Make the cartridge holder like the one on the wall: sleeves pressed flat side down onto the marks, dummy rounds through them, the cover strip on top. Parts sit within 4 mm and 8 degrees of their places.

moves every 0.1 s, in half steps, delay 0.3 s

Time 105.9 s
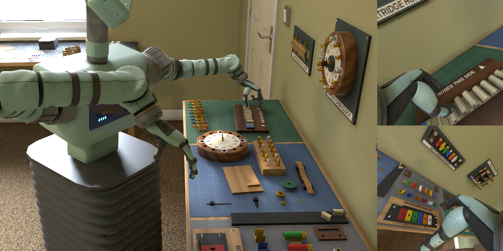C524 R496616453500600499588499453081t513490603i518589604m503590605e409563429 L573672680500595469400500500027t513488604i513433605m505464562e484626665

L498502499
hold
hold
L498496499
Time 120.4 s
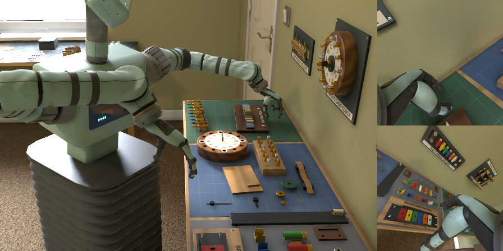C524 R496616453500600499588499453081t513490603i518589604m503590605e409563429 L589666636500595469400500501022t513485604i513437605m505464562e494614666

L527494379
L526494381e571516453
L524494380e569534444
L523494378e567544435
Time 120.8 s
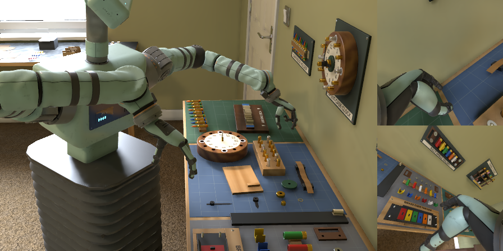C524 R496616453500600499588499453081t513490603i518589604m503590605e409563429 L596666608500595469400500501022t513485604i513437605m505464562e510611660

L521494377
L517496376
L515494376
L513494375
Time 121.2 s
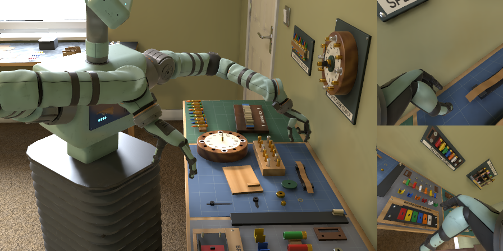C524 R496616453500600499588499453081t513490603i518589604m503590605e409563429 L602666581500595469400500501022t513485604i513437605m505464562e525616648

L511496375
L509496376
L509496376
L511496377
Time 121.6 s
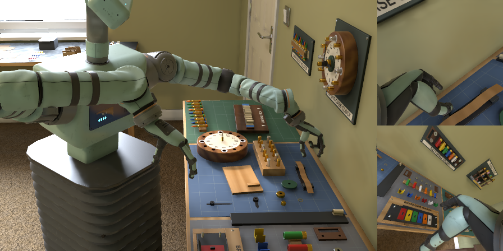C524 R496616453500600499588499453081t513490603i518589604m503590605e409563429 L606666550500595469400500501022t513485604i513437605m505464562e540629622

L511498377
L508506380500498500500
L507516390
L505530421
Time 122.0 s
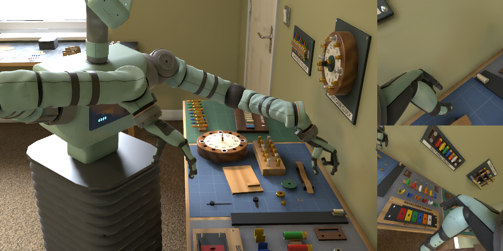C524 R496616453500600499588499453081t513490603i518589604m503590605e409563429 L608666526500595469400500501022t513485604i513437605m505464562e544633603

L501538457499500498500
L500526485
L498508499
hold
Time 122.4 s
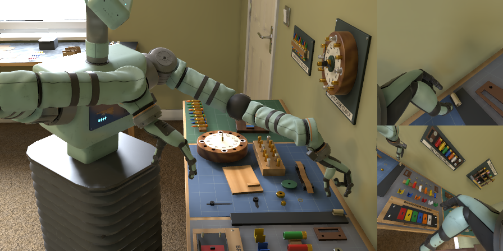C524 R496616453500600499588499453081t513490603i518589604m503590605e409563429 L610670502499595470400500501022t513485604i513437605m505464562e545632578

hold
hold
hold
hold
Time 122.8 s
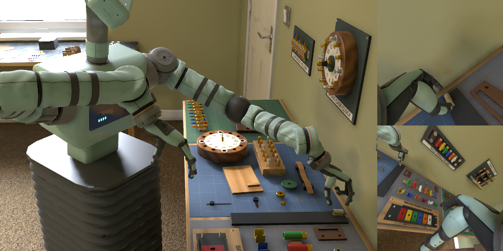C524 R496616453501600499588499453081t513490603i518589604m503590605e409563429 L610673500500595469400501501022t513485604i513437605m505464562e544633576

L499498504
hold
hold
hold
L500514500500504500500t500495500i500504500
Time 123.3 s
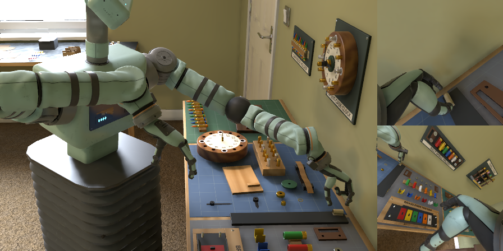C524 R496616453500600500588499453081t513490603i518589604m503590605e409563429 L611674500500595469400501501022t513485604i513437605m505464562e544633576

L501530498500506500500
L498526499i500504500
L498514501t500496500i500504500
L499504502500500500500t500496500i500504500
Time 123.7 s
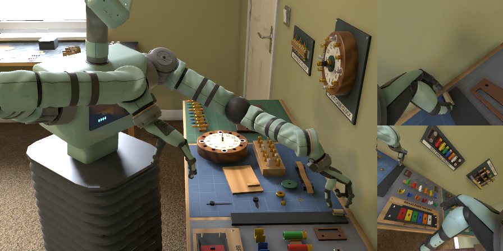C524 R496616453501600499588499453081t513490603i518589604m503590605e409563429 L611676500500595469400500502019t513483604i513438605m505464562e544633575

Li500504500
Lt500496500i500504500
Lt500496500i500504500
Lt500501500i499500500
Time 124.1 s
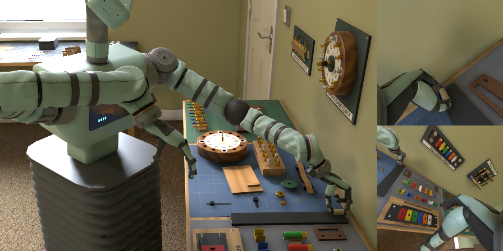C524 R496616453500600500588499453081t513490603i518589604m503590605e409563429 L611680500499595469400500503012t513478604i513443605m505464562e543634574

L497492503t500497499i500504499m500500499
L497466503t500496499m500500497
L495436509t501494499i501506499
L490414530m500500497
